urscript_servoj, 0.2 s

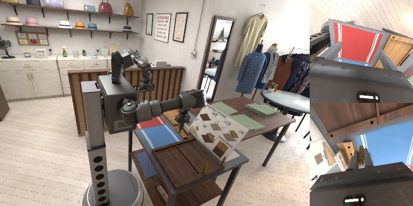R joints 105 17 -116 100 -66 10 83, 526 -144 123, 1 1 -100, -100 4 -1, 15. L joints 130 48 -127 131 -69 15 77, 410 329 212, 0 0 -100, 100 0 0, 110. Torso joints 744. Base. Camera -165 -959 854, 42 79 -45, 90 -43 8
servoj([1.8346, 0.3016, -2.0239, 1.7381, -1.1573, 0.1811, 1.4573]) # right
rq_move(219) # right
servoj([2.2609, 0.8444, -2.2183, 2.2851, -1.2031, 0.2653, 1.3400]) # left
rq_move(0) # left
set_torso([0.744])
set_base([0.000, 0.000, 0.0000])

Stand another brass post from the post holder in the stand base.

servoj([1.8495, 0.4176, -2.0308, 1.9189, -1.1661, 0.1235, 1.4716]) # right
rq_move(254) # right
servoj([2.2601, 0.8436, -2.2184, 2.2858, -1.2031, 0.2638, 1.3412]) # left
set_base([0.000, 0.000, 0.0003])
